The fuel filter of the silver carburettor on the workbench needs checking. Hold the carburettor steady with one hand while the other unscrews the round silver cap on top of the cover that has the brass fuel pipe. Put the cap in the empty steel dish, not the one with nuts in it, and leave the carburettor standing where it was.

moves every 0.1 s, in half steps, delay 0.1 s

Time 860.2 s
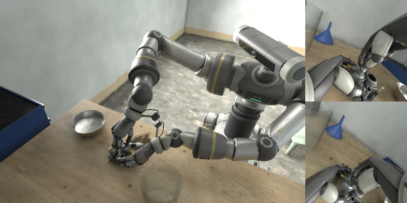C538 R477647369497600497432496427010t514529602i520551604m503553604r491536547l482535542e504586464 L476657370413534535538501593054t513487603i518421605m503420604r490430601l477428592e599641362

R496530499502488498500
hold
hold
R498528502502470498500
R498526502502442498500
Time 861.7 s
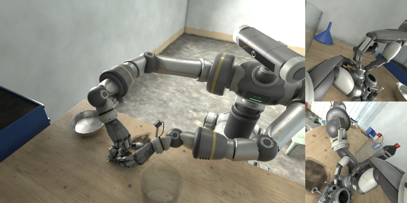C538 R476647370502600498575497433010t514529602i520551604m504553604r491536547l482535542e498605448 L476656370413534535538501592054t512487603i517421604m503420604r490430601l477428592e600640361

R503508496t499504499i499501500m501500499r500499503l501498502
R500506498502492500500t498491502i500509501m501507500r500498507l501498504
Rt498487502i500511501m501509500r500499505l501498506
R502506498t498485502i500511501m501508501
R500502500t498488501i500505501r500500502
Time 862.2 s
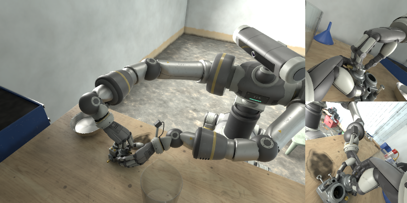C538 R476647369502600499591497460022t514524603i520558605m505558604r492534552l482533546e500605437 L476656370413534536538501592054t512487603i517421605m503420604r490430601l477428592e600640361

Rt500496500i500501500
Rt500501500i500499500r500500502l500500501 Lt507460487r500505500
hold
Rr500500501
Lr500502500
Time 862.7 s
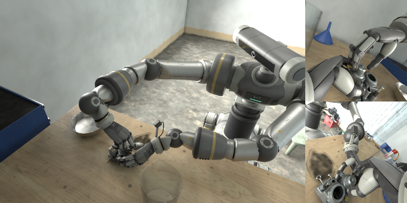C538 R476647369503600499591497460034t512516604i520562605m506563605r492534555l482533550e500605437 L476656370413534536538501592054t513487603i517421604m503420604r490431602l477428592e600640361

hold
hold
R502504500
hold
hold
R498502500500546500500
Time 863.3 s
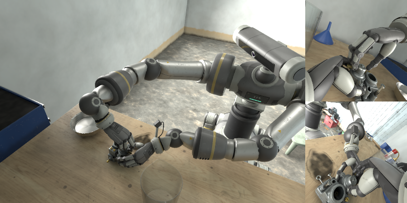C538 R477647369503600499591497460034t512516604i520562605m506563605r492534555l482533550e500605437 L476656370413534536538501592054t513487603i517421604m503420604r490430602l477428592e600640361

R498502502500594500500
R499498506498608500500 Lt504460487r500503500
R502500500498606500500
R503500496498596500500
R500500500498588500500
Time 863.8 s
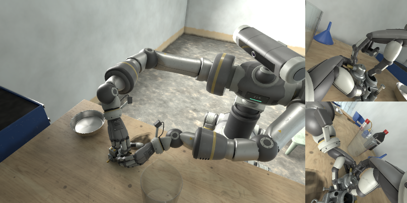C538 R476647369500600498533498406034t512516604i520562605m506563605r492534555l482533550e498604460 L476656370413534536538501592054t513487603i517421604m503420604r490430602l477428592e600640361

R500500500498582500500
R502500498498580498500
R500500498500580498500
R500500500500580500500
R500502500500582500500
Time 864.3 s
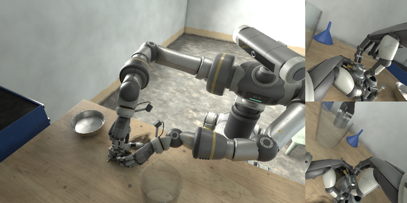C538 R477647369499600497459497409034t512516604i520562605m506563605r492534555l482533550e500600469 L476656370413534536538501592054t513487603i517421605m503420604r490430602l477428592e600640361

R500502500500586500500e502476466
R498500498500594500500
R498502498500606500500
R500502498500612502500t500503500i500497500m500496500e514456405
R500502498498614502500t500505500i500495500m500495500
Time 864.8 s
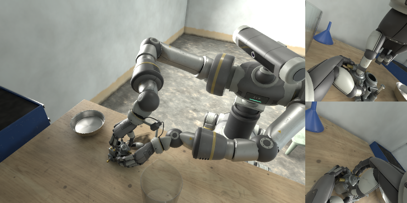C538 R476647369497600500404497474033t512516604i520562605m506563605r492534555l482533550e501591457 L476656370413534536538501592054t513487603i517421605m503420604r490430602l477428592e600641361

R500502498498588500500m500495500
R502500498500542500500t500504500i500495500m500495500
Rt500501500i500499500m500499500
R500500502500502500500t501505499i499498500m500497499r500500499l500500499
Rt501509498i499496499m499496498r500500497l500500498
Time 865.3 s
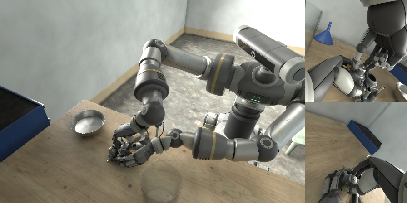C538 R477647369497600501403497524023t513521604i520557605m506557606r492534555l482533550e505586441 L476656370413534536538501592054t513487603i517421605m503420604r490430602l477428592e600641361

Rt501511497i499495499m499495498l501500498
Rt501511497i500494498m500494498l501501498
R498500500r500500498l501501498
Rr500500498
R498500502i499495499r500500498l500500498
Rt501505499i499498500m500498500r500500498l500500498
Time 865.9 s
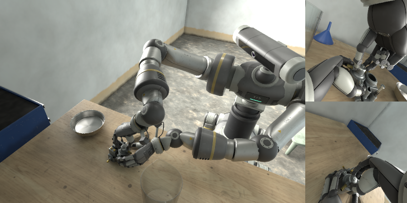C538 R477647369497600501403497524018t512524604i520555605m506555604r492534551l483533546e505586441 L476656370413534536538501592054t513487603i517421605m503420604r490430602l477428592e600641361

Lt504460487r500503499
hold
R498502500500492500500
R498502500500452500500
R498502502500410500500
